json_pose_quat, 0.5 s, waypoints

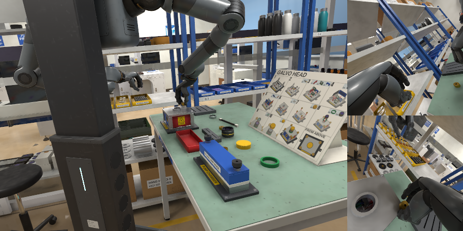R 458 -197 109, 0 -1 -100, 57 82 -1, 27, tips 17 24 124, 25 69 124, 6 68 124, -13 40 66. L 436 56 207, 56 -11 -82, -81 14 -57, 12, tips 16 -32 123, 25 -61 124, 6 -61 125, -13 -40 67. Base. Camera -687 -522 377, 91 31 -28, 30 -95 -8
{"right": {"position": [0.458, -0.197, 0.109], "rotation": [0.000, -0.300, -0.954, 0.004], "gripper": 0.027, "thumb": [0.017, 0.024, 0.124], "index": [0.025, 0.069, 0.124], "middle": [0.006, 0.068, 0.124], "ring": [-0.013, 0.040, 0.066]}, "left": {"position": [0.436, 0.056, 0.207], "rotation": [0.187, -0.612, 0.731, -0.235], "gripper": 0.012, "thumb": [0.016, -0.032, 0.123], "index": [0.025, -0.061, 0.124], "middle": [0.006, -0.061, 0.125], "ring": [-0.013, -0.040, 0.067]}, "base": [0.000, 0.000, 0.000]}

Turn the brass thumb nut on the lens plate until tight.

{"right": {"position": [0.458, -0.198, 0.109], "rotation": [0.002, -0.217, -0.976, 0.002], "thumb": [0.017, 0.025, 0.124], "index": [0.025, 0.068, 0.124], "middle": [0.006, 0.067, 0.124], "ring": [-0.013, 0.040, 0.067]}, "left": {"middle": [0.006, -0.061, 0.124]}}
